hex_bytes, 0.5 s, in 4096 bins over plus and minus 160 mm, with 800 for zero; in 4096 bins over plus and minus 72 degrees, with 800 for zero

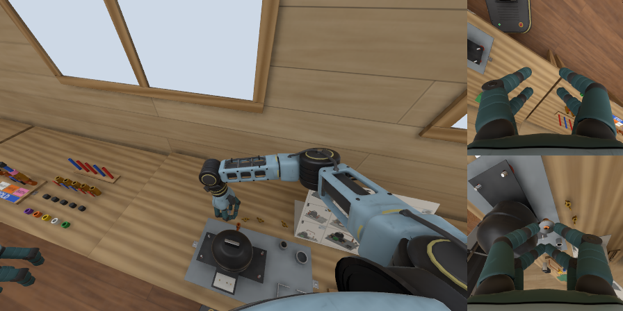R -9 599 263, 27 94 -19, 57 0 82, 18, tips 19 -15 130, 19 20 131, -19 5 128, -19 -6 128. L -466 422 48, 2 100 -1, -96 2 -29, 40, tips 18 28 131, 19 -28 131, -19 -28 131, -19 28 131. Base. Camera 772, 0 72 70, 100 0 0

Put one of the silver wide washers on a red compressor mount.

7F77FE800800800800F858017F78148007F280080080080080080080080A7FC7FC800800800A3B8008008008008008008008008008008008008E3B7D802
